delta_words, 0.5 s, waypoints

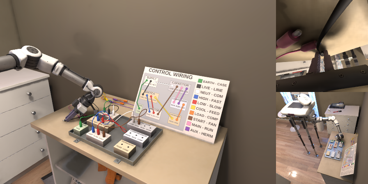R -382 545 913, -72 65 -23, 30 0 -95, 12. Base. Camera 560, 0 39 92, 100 -1 0

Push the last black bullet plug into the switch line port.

R right 29 up 171 near 11 tipaway 7 ccw 8 tipright 16 close 11 B500500500
